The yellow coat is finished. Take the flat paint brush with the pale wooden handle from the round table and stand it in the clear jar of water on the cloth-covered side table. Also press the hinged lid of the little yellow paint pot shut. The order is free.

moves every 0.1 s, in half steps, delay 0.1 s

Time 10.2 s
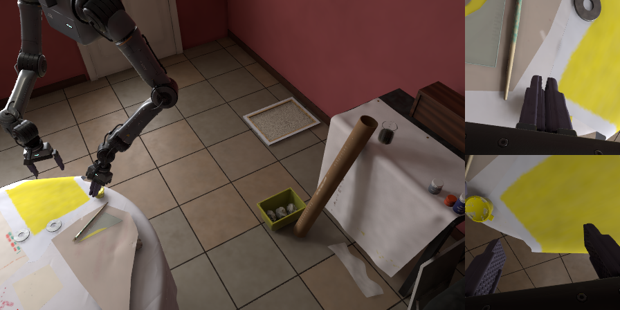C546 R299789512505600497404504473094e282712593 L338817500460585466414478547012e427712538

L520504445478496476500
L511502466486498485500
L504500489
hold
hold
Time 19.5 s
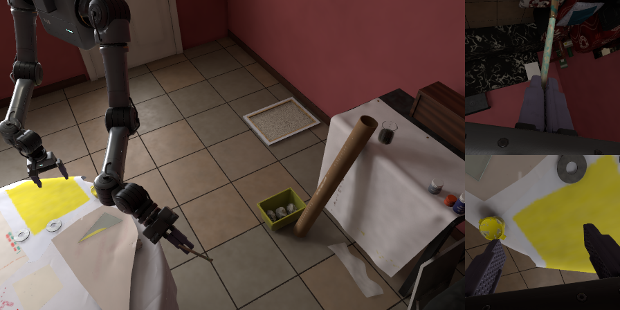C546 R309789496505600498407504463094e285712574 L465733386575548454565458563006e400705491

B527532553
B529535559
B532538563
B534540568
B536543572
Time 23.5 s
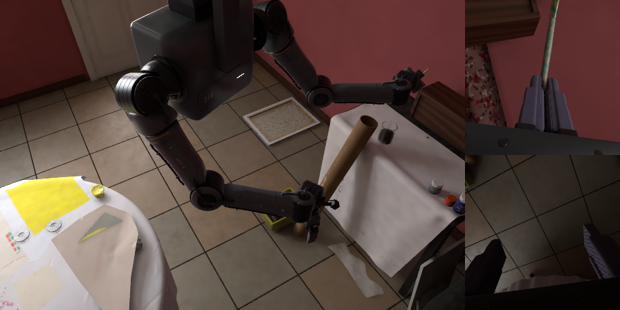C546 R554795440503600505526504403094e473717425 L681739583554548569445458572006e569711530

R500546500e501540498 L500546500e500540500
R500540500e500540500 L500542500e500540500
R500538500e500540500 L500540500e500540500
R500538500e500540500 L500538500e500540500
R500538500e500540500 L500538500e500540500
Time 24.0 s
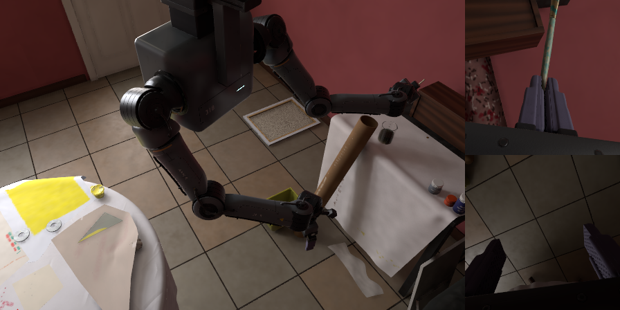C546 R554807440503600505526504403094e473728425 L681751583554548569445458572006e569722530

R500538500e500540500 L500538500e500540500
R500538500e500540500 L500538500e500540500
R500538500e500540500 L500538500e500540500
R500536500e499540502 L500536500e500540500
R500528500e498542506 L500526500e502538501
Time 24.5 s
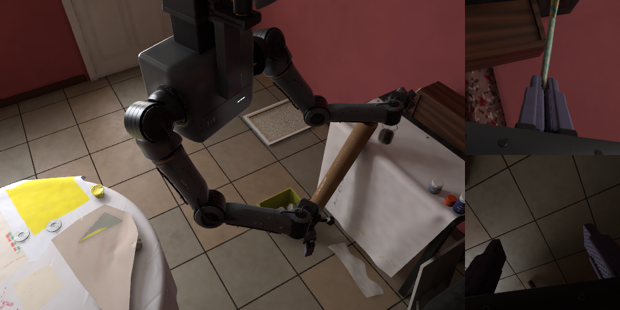C546 R554818440503600505526504403094e473739425 L681762583554548569445458572006e569733530

R500514500e498526506 L500514500e502524501
hold
R502500501
hold
hold
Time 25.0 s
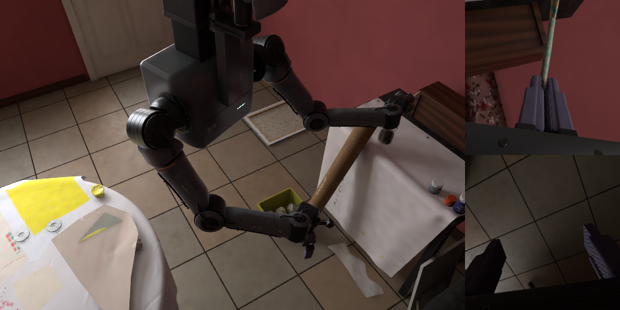C546 R554822440503600505526504403094e473745425 L681766583554548569445458572006e569739530

L505536491
L509570484
L506582489
L498578499500500500500
L496574507
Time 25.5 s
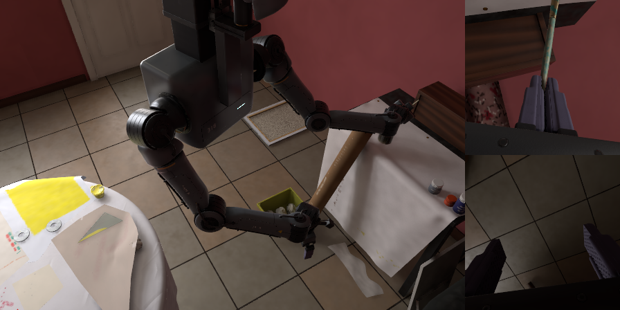C546 R554822440503600505526504403094e473745425 L682778581554548570445458572006e571737529

L496570505
L497560503
L497550503
L499538502
L500528500
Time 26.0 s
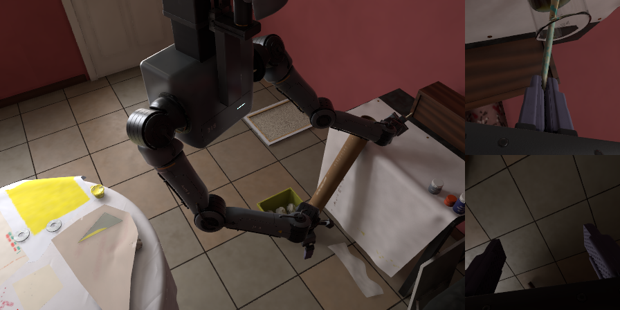C546 R554822440503600505526504403094e473745425 L681796582554548570445458572006e575734530

L500516500
hold
hold
hold
L500500500500500500531
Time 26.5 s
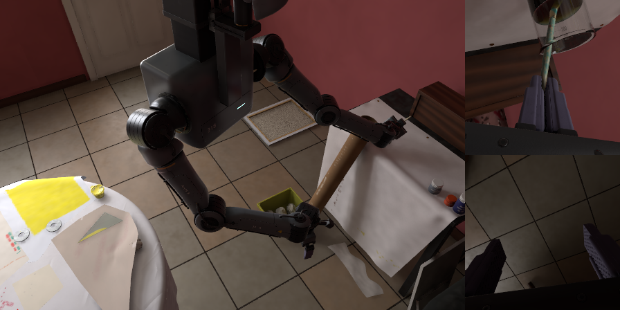C546 R554822440503600505526504403094e473745425 L681799582554548569445458572006e578731530

hold
hold
hold
hold
hold
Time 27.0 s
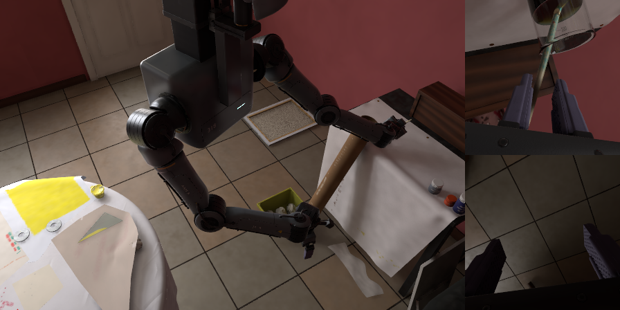C546 R554822440503600505526504403094e473745425 L681799582554548569445458572033e578731530

L499498497
L488488484
L477474467500500500508
L470456461
L472436464500500500519
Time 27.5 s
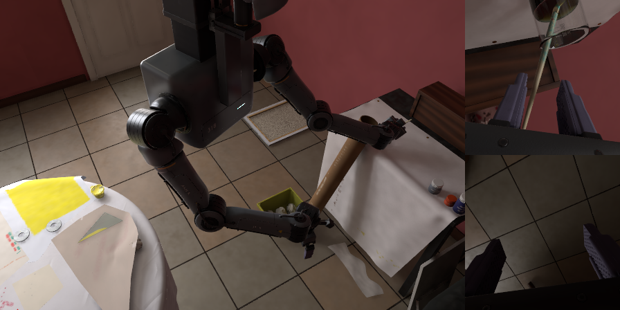C546 R554822440503600505526504403094e473745425 L678795577554548569445458572037e572737528

L474420464
L475420467
L485450481
L496484494
hold
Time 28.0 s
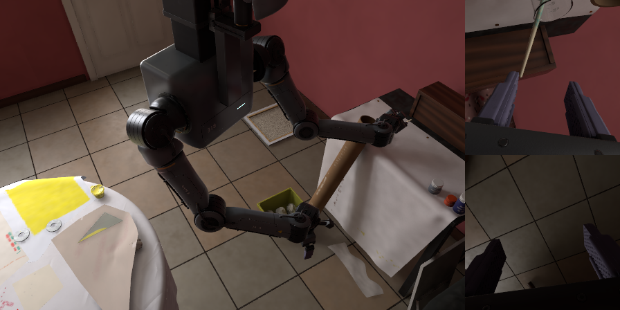C546 R554822440503600505526504403094e473745425 L672779570554548569445458572056e560744524

hold
hold
hold
hold
hold
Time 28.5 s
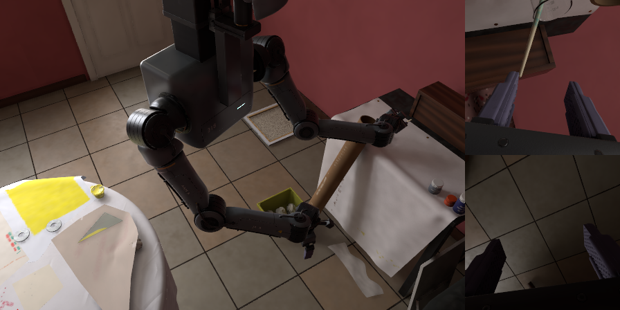C546 R554822440503600505526504403094e473745425 L672779570554548569445458572056e560744524

hold
hold
hold
hold
hold
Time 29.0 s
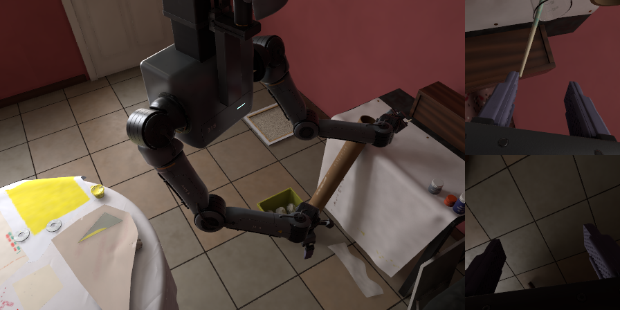C546 R554822440503600505526504403094e473745425 L672779570554548569445458572056e560744524

done
